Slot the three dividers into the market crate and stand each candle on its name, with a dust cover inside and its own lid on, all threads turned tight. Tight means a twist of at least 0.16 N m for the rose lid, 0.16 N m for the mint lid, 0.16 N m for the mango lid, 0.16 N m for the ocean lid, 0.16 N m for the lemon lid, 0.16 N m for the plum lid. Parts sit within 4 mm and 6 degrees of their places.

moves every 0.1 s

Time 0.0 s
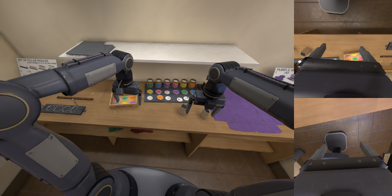C546 R564608328500600500599500484110e582538253 L475607345500600500401500516110e435537279 E509546

R500499499 L500499499
R498499490 L498502496500497497500
R495499476 L496506492500491493500
R492499466 L492509487498483486500
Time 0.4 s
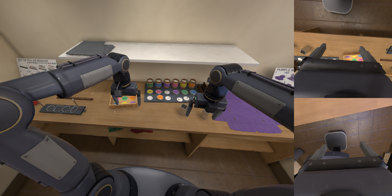C546 R563608322500600500599500484110e582537248 L474609342507600500400507507110e433537276 E509546

R492499463 L491512484496477480500
R494500474 L489514482493473477500
R497500488 L488516480490472476500
L486517478488473476500
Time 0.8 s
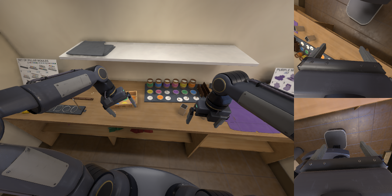C546 R561608314500600500599500484110e582537239 L470615335540592498413537467110e426537266 E509546

L485518477486474476500
L484518475483476476500
L483518475481478477500
L483518476480479477500
